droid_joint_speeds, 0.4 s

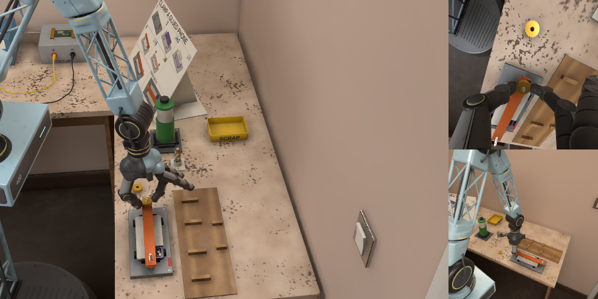R joints -8 23 -6 139 11 14 -40, 491 26 922, 6 1 -100, 84 54 6, 26, tips 0 -26 175, 30 121 161, 0 24 178, -30 124 157. Torso joints 543. Camera 750 -1173 2114, -3 77 -64, 100 7 4

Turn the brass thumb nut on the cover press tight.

[-0.15, 0.01, -0.17, 0.00, 0.32, 0.03, 0.44, 0.95, 0.000, 0.036, -0.012, 0.000, -0.030, 0.024, 0.000, -0.050, -0.023, 0.000, -0.024, 0.020, 0.000]
